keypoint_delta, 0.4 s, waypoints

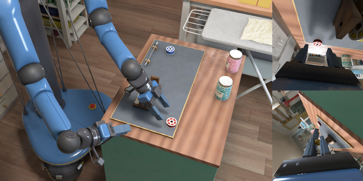R -42 952 690, 80 36 49, -50 85 19, 20. L 105 997 813, 56 79 -25, 41 0 91, 62. Base. Camera 1069, 0 73 68, 100 0 0

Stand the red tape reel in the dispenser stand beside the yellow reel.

R500500500490516504509483496 L530544487 B500500500
